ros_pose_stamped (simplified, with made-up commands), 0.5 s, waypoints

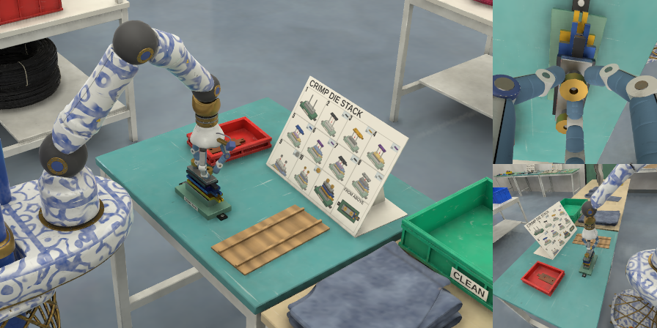R 452 -30 125, 0 -1 -100, -93 37 -1, 26, tips 0 -20 146, 16 10 146, -21 12 146. Base. Camera -522 -1468 1279, 51 66 -55, 80 -60 1
pose: {position: {x: 0.4516, y: -0.0304, z: 0.1250}, orientation: {x: 0.560, y: -0.828, z: 0.006, w: 0.003}}
gripper: {position: 0.0257}
thumb: {thumb_x: 0.0000, thumb_y: -0.0196, thumb_z: 0.1464}
index: {index_x: 0.0165, index_y: 0.0096, index_z: 0.1464}
middle: {middle_x: -0.0206, middle_y: 0.0120, middle_z: 0.1462}
base: {forward: 0.0000, left: 0.0000, turn_left: 0.000}

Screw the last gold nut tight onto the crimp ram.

pose: {position: {x: 0.4515, y: -0.0303, z: 0.1258}, orientation: {x: 0.145, y: -0.989, z: 0.006, w: 0.000}}
gripper: {position: 0.0073}
thumb: {thumb_x: 0.0000, thumb_y: -0.0131, thumb_z: 0.1432}
index: {index_x: 0.0065, index_y: 0.0045, index_z: 0.1415}
middle: {middle_x: -0.0068, middle_y: 0.0035, middle_z: 0.1413}
